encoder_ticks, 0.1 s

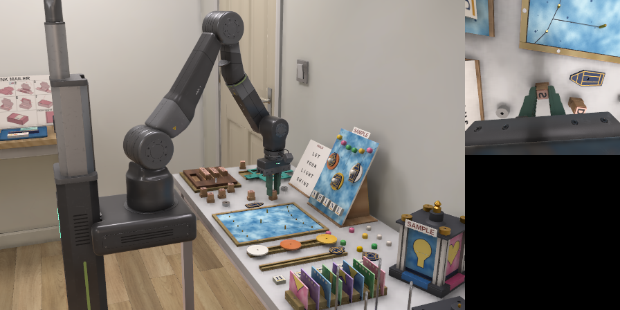R joints -14 45 101 0 34 -89, 492 42 29, -1 0 -100, -97 -23 1, 19. Torso joints 463. Base. Camera -217 -1478 653, 33 90 -28, 94 -35 -1
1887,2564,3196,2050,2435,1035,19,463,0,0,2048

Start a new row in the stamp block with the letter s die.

1886,2558,3195,2050,2442,1036,0,463,0,0,2048
